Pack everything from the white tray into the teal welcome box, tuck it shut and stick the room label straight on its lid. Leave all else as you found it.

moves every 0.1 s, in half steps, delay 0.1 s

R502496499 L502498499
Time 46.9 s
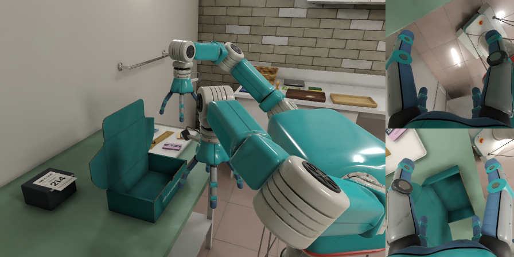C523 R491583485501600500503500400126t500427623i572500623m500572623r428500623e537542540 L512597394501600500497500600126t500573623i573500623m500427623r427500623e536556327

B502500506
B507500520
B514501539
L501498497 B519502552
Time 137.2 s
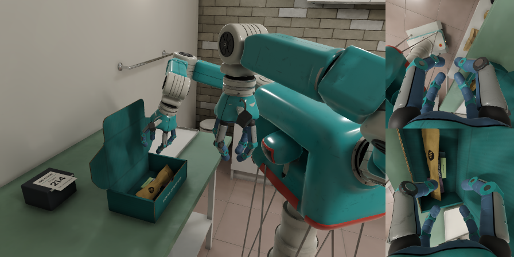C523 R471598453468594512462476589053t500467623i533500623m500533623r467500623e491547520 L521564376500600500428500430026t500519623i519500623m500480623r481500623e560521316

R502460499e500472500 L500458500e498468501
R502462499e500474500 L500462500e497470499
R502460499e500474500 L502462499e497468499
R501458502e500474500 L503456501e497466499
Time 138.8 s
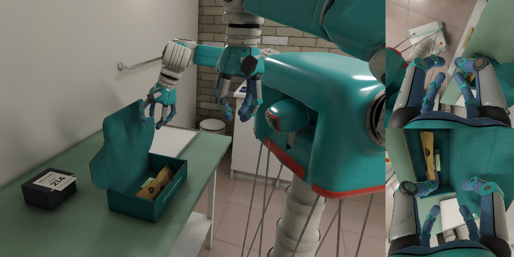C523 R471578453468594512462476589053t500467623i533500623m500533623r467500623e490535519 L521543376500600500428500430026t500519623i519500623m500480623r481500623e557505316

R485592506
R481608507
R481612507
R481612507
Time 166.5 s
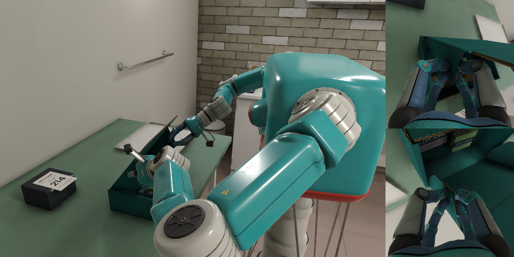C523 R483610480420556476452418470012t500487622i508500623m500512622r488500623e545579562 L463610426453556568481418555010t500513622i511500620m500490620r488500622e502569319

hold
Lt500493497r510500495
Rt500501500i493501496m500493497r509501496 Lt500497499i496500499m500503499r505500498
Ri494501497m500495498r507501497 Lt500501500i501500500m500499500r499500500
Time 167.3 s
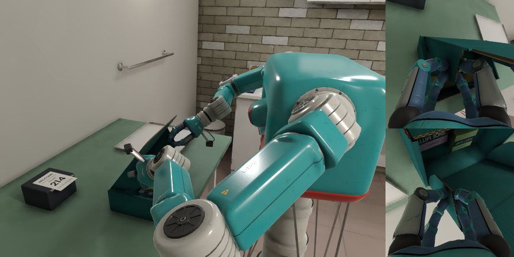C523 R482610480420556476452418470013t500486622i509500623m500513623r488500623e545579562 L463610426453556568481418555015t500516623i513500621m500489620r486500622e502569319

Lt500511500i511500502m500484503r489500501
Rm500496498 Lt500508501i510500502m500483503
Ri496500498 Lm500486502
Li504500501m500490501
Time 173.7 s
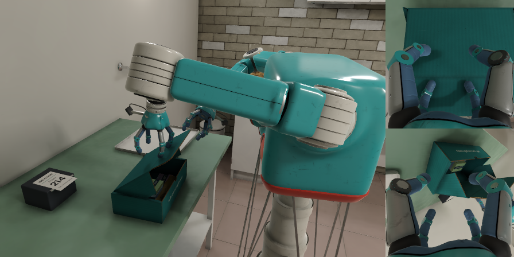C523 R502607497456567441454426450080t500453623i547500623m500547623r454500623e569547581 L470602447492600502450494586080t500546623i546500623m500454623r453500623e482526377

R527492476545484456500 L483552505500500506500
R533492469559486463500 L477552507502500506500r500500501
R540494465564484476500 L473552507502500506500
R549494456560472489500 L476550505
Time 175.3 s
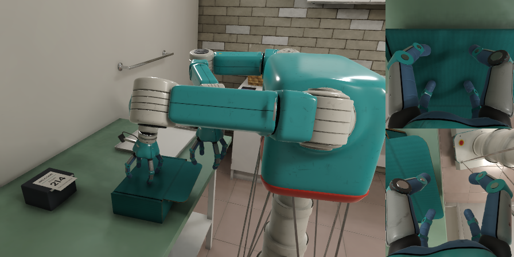C523 R513609445500600500543500410080t500453623i547500623m500547623r454500623e508545517 L461624449487599503450490586080t500546623i546500623m500454623r454500623e481541382

R498498490
Lr499500500
hold
L502498499
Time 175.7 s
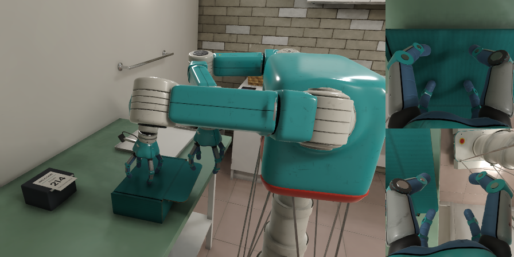C523 R512609441500600500550500414080t500453623i547500623m500547623r454500623e507545512 L461624449487599503450490586080t500546623i546500623m500453623r454500623e481541382

hold
R497514503
R486544508 L502500499
R484564509
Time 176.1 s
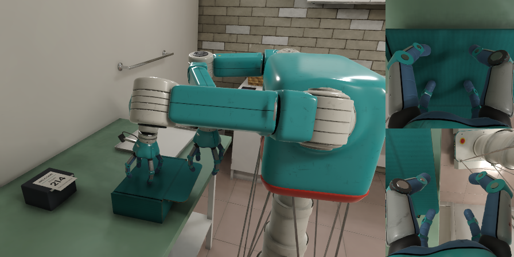C523 R511614442500600500550500414080t500453623i547500623m500547623r454500623e508548513 L461624449487599504450490586080t500546623i546500623m500453623r454500623e481541382

R491568506
R496562501 Lr498500500
R498552501
R498544501
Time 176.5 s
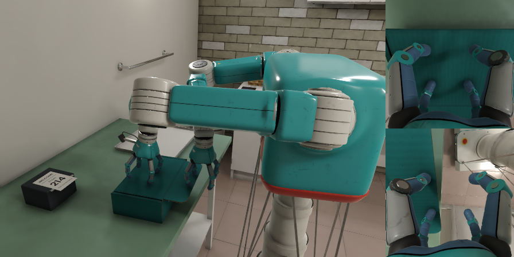C523 R509626442500600500550500414080t500453623i547500623m500547623r454500623e508555513 L461624449487599504450490586080t500546623i546500623m500453623r454500623e481541382

R494544502r499500500
R489542504
R483536505
R484526504
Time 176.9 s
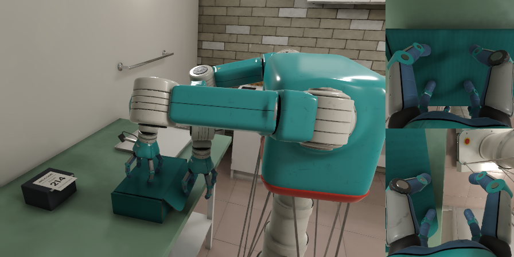C523 R507635443499600500550500414079t500454623i547500623m500547623r454500623e509560512 L461624449487599503450490586080t500546623i546500623m500453623r454500623e481541382

R493514503r499500500
R504494500t500498501
R520472496t500497501r498500500
R537456491
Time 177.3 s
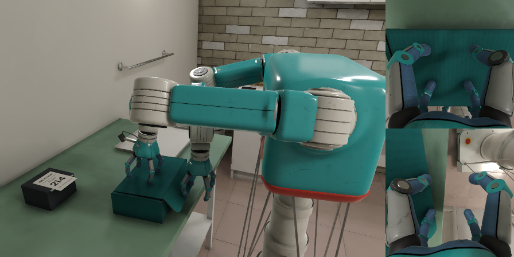C523 R507636443499600500550500414078t500456623i547500623m500547623r454500623e510561512 L461624449487599503450490586080t500546623i546500623m500453623r454500623e481541382

R550450486t500496500 Lr497500501
R544440487 L499490507m500499500
R525420492t500500499e492452497 L490468519
R508414499t500501500r501500500 L480452532r499500500
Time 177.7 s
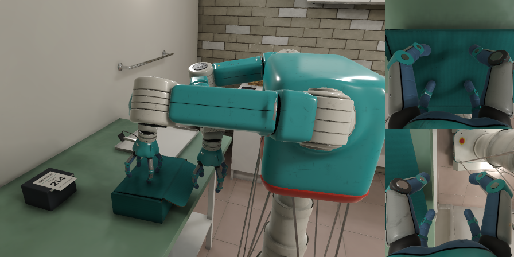C523 R516624440500600500550500414081t500452623i547500623m500547623r453500623e508556511 L461623450487599503450491586080t500546623i546500623m500453623r452500624e481540383

R502426499 L470448538500500500500m500501500
R500450500 L456464535499500498500m500501500r502500500
R500476500 L437488532499500496500
L426510525r502500500
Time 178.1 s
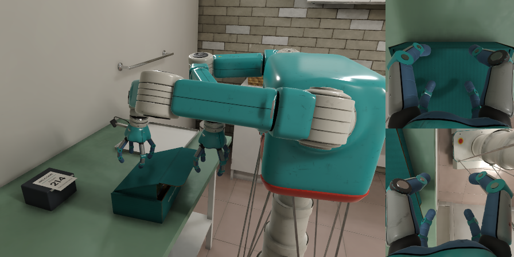C523 R516610440500600500550500414080t500453623i547500623m500547623r453500623e507546512 L450615458489599503450492586080t500546623i546500623m500453623r452500624e484541393

L421524523506500504500
L426532519513500510500
L452542509513500510500
L481550501510500509500
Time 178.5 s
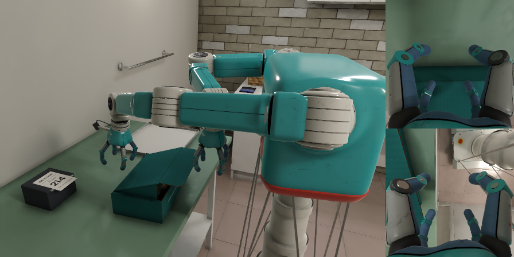C523 R516610440500600500550500414080t500453623i547500623m500547623r454500623e507547512 L436621463486599508451486586080t500546623i546500623m500454623r453500624e488550403

L499548498507500506500
L507540497504500500500
L507522497
hold
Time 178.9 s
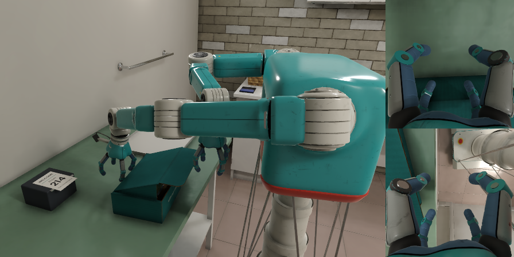C523 R516610440500600500550500414080t500453623i547500623m500547623r454500623e507547512 L436631462484598513451481585080t500546623i546500623m500454623r453500624e489557403

hold
hold
R495522504 L503496503
R490544508 L506494504
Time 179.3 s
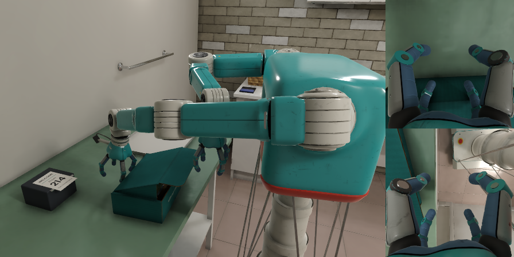C523 R516611440500600500550500414080t500453623i547500623m500547623r454500623e507547512 L436631462484598513451481585080t500546623i546500623m500454623r453500624e489557402

R487538510 L506494504
R481520507 L505496502
R479512506
R473512509r498500500 Lm500499500
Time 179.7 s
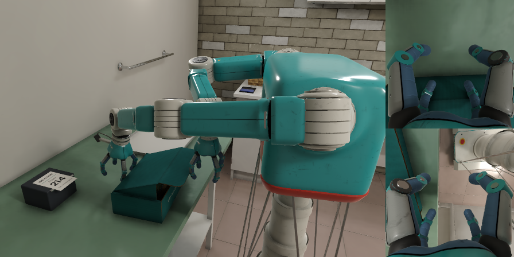C523 R512618442500600500551500414080t500453623i547500623m500547623r456500623e508551513 L436631463483598513451481585078t500546623i546500623m500455623r453500624e489557403

R466512512 L504498500499500498500m500497500
R462512513r494500500 Lm500496500
R460508514r493500500 Lm500495500r499500499
R458504515r492500500 Lm500494500r498500499
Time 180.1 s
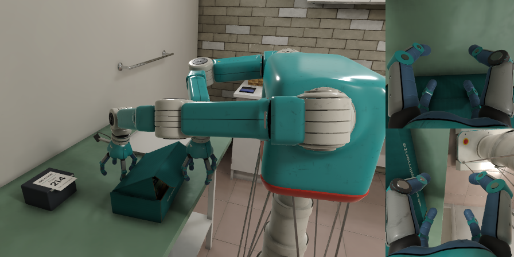C523 R506622444500600500551500414080t500453623i547500623m500547623r458500623e508552515 L436631463484598513451481585077t500546623i546500623m500457623r455500624e489557403

R458502513r492500500
R458500513r492500500 Lm500493499
R461496511 L504498500500500500500r497500500
R465494510 Lm500493499
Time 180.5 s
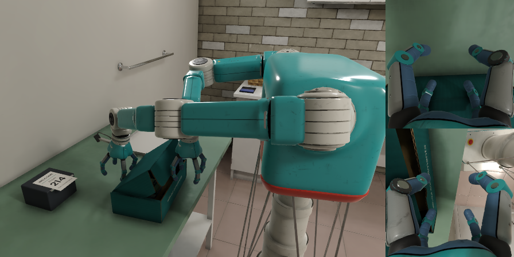C523 R497623446500600500551500414080t500453623i547500623m500547623r453500623e509553516 L436631463484598513451481585078t500546623i546500623m500455623r454500623e489557403

R477494507 L504498499
R494492502 Lr500500501
R521484494 Lr501500500
R546474486 Lr501500500
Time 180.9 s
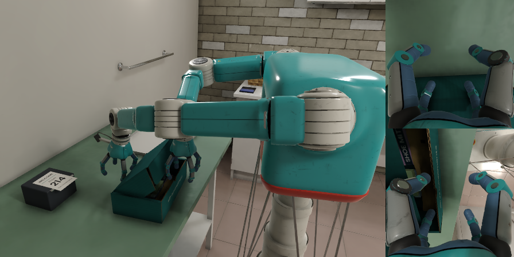C523 R494622447500600500551500414080t500453623i547500623m500547623r452500623e509553517 L436631463484598513451481585081t500546623i546500623m500452623r452500623e489557403

R562464482e496480491
R568456481r498500500e496472489
R552440485501500504500r500500499 Lm500498500
R533426491503500507500r503500500 Lm500499500
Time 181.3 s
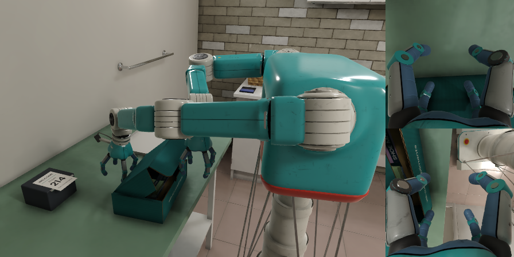C523 R508612443498600500551501414080t500453623i547500623m500547623r449500623e508546515 L437631463484598513451481585084t500546623i546500623m500450623r453500623e489557403

R519426494503500507500r504500500 Lm500501500
R512436497502500506500
R506462498501500504500 Lm500502500
Lm500503500
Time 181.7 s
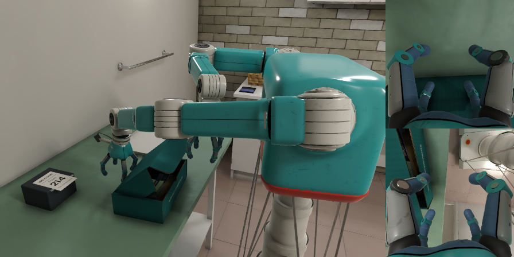C523 R510600443493600502550505414080t500453623i547500623m500547623r452500623e508539514 L437631463484598513451481585083t500546623i546500623m500450623r453500623e489557403

R502496499
hold
R498498501
R477498507499500503500
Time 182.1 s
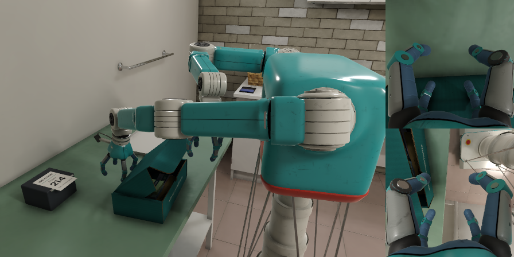C523 R510599443493600502550505414080t500453623i547500623m500547623r453500623e508538514 L437631463484598513451481585081t500546623i546500623m500453623r453500623e489557403

R453496512500500504500
R442496517501500504500
R444500516502500506500
R460512512503498507500
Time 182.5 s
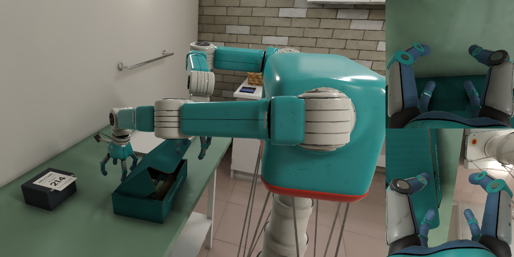C523 R500599446491600502550507414080t500453623i547500623m500547623r453500623e508538516 L436631463484598513451481585081t500546623i546500623m500453623r453500623e489557403

R477524507502500510500
R492532501503500512500
R500532500503500514500
R500534500504500509500
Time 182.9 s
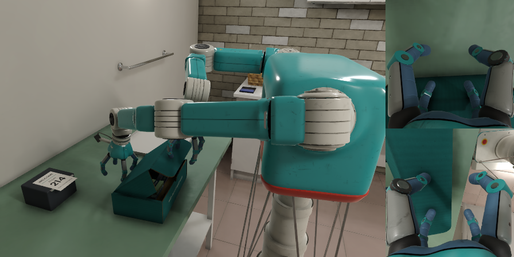C523 R495605447483598504550512414080t500453623i547500623m500547623r454500623e508540517 L437631463484598513451481585080t500546623i546500623m500453623r453500623e489557403

R496532501501500504500
R489530504
R484528504r499500500
R492528501 Lm500500501
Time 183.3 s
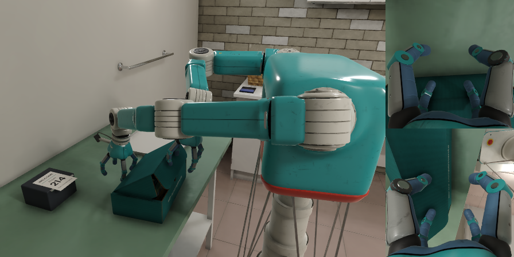C523 R493612447480598505549515414079t500455623i547500623m500547623r454500623e508543515 L436631463484598513451481585080t500546623i546500623m500454623r454500623e489557403

R502528499t500498500 Lr499500500
R506528498r498500500
R506530500t500497500 Lm500499500r498500500
R506530500
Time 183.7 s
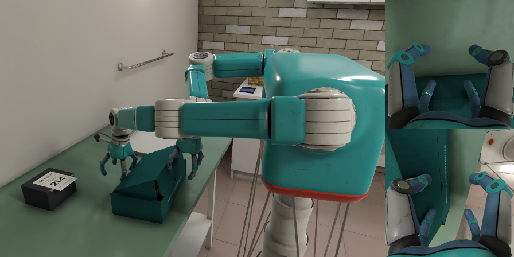C523 R494618447480598505549515414078t500455623i547500623m500547623r455500623e508547515 L436631463484598513451481585079t500546623i546500623m500454624r455500623e489557403

R506528500r497500500 Lr497500500
R506528500t500496500 Lm500498500
R504528500r497500501e500510496
R502516499r497500501e500506496 Lm500498499r497500500
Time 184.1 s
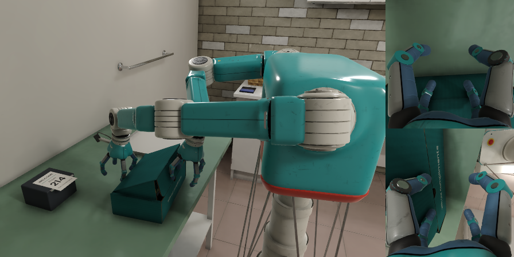C523 R496626447480598505549514414080t500454623i547500623m500547623r454500623e508552513 L436631463484598513451481585079t500546623i546500623m500454624r455500623e489557403

R500504500r497500501 Lr496500500
hold
Lm500497500
hold
R496498501t500498501
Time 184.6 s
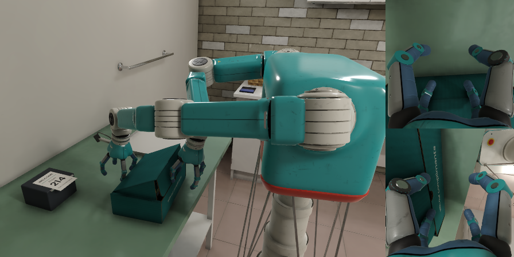C523 R496627447480598505550515414081t500453623i547500623m500547623r453500624e508552513 L436631463484598513451481585079t500546623i546500623m500454623r454500623e489557403

R494496502r497500500 Lm500497500r496500500
R493498503
R493498503r498500499 Lm500497500
hold
